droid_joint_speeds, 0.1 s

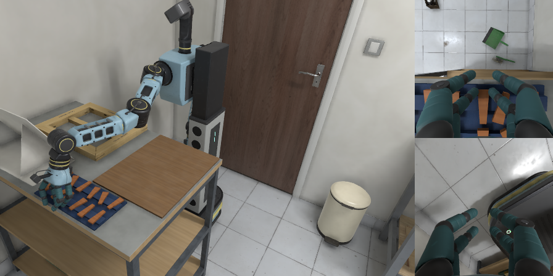R joints 22 32 -118 56 -161 19 130, 149 -281 373, 0 0 -100, -83 56 0, 20, tips 19 -18 131, 19 18 131, -19 18 131, -19 -18 131. L joints 108 123 -92 48 -111 75 -76, -3 853 880, 0 32 -95, 100 -1 0, 27, tips 18 22 131, 19 -21 131, -19 -17 133, -19 16 133. Torso joints 633. Base. Camera -755 1266 1634, 38 -76 -53, -87 -49 8

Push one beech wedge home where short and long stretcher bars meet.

[0.00, 0.01, 0.00, 0.02, -0.01, 0.00, 0.00, 0.82, 0.000, 0.000, 0.000, 0.000, 0.000, 0.000, 0.000, 0.000, 0.000, 0.000, 0.000, 0.000, -0.17, 0.44, 0.17, 0.98, -0.05, 0.28, 0.48, 0.76, 0.000, 0.000, 0.000, 0.000, 0.000, 0.000, 0.000, 0.000, 0.000, 0.000, 0.000, 0.000, -0.002, 0.000, 0.000, 0.00]
